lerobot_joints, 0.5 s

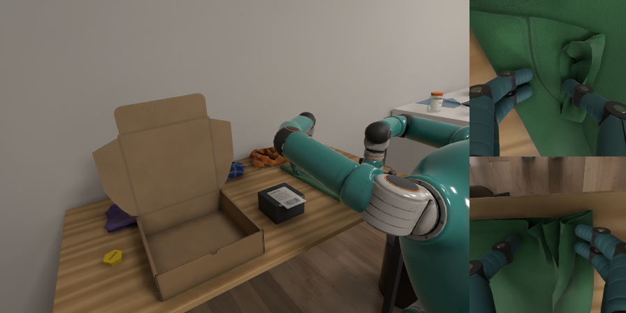R joints 109 47 -60 134 93 -97 22, 332 -38 824, 1 7 -100, 3 100 7, 64, tips 0 -41 146, 12 40 147, -12 40 147. L joints 129 34 -88 65 -80 77 -56, 627 -20 821, 11 -8 -99, -42 -91 2, 37, tips 0 28 145, 12 -26 146, -12 -26 146. Torso joints 322. Base. Camera -165 726 1362, 82 -42 -39, -49 -87 -9
{"right_j1.pos": 109.0, "right_j2.pos": 47.5, "right_j3.pos": -59.9, "right_j4.pos": 134.1, "right_j5.pos": 92.9, "right_j6.pos": -97.0, "right_j7.pos": 22.0, "right_grip.pos": 51, "right_thumb_x.pos": 0.0, "right_thumb_y.pos": -41.3, "right_thumb_z.pos": 145.6, "right_index_x.pos": 11.5, "right_index_y.pos": 40.1, "right_index_z.pos": 146.6, "right_middle_x.pos": -11.5, "right_middle_y.pos": 40.1, "right_middle_z.pos": 146.6, "left_j1.pos": 128.7, "left_j2.pos": 33.9, "left_j3.pos": -88.3, "left_j4.pos": 65.4, "left_j5.pos": -79.9, "left_j6.pos": 77.2, "left_j7.pos": -56.0, "left_grip.pos": 29, "left_thumb_x.pos": 0.0, "left_thumb_y.pos": 27.7, "left_thumb_z.pos": 145.1, "left_index_x.pos": 11.5, "left_index_y.pos": -25.7, "left_index_z.pos": 146.3, "left_middle_x.pos": -11.5, "left_middle_y.pos": -26.3, "left_middle_z.pos": 146.2, "t1.pos": 321.6, "forward.pos": 0.0, "left.pos": 0.0, "turn_left.pos": 0.0}

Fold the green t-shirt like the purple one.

{"right_j1.pos": 108.5, "right_j2.pos": 47.4, "right_j3.pos": -60.5, "right_j4.pos": 134.3, "right_j5.pos": 91.9, "right_j6.pos": -96.7, "right_j7.pos": 21.9, "right_grip.pos": 52, "right_thumb_x.pos": 0.0, "right_thumb_y.pos": -41.7, "right_thumb_z.pos": 145.6, "right_index_x.pos": 11.5, "right_index_y.pos": 40.7, "right_index_z.pos": 146.5, "right_middle_x.pos": -11.5, "right_middle_y.pos": 40.8, "right_middle_z.pos": 146.6, "left_j1.pos": 128.4, "left_j2.pos": 33.6, "left_j3.pos": -88.4, "left_j4.pos": 65.2, "left_j5.pos": -80.0, "left_j6.pos": 77.0, "left_j7.pos": -56.1, "left_grip.pos": 20, "left_thumb_x.pos": 0.0, "left_thumb_y.pos": 19.6, "left_thumb_z.pos": 143.0, "left_index_x.pos": 11.5, "left_index_y.pos": -19.7, "left_index_z.pos": 145.3, "left_middle_x.pos": -11.5, "left_middle_y.pos": -20.4, "left_middle_z.pos": 145.0, "t1.pos": 321.5, "forward.pos": 0.1, "left.pos": 0.0, "turn_left.pos": 0.0}
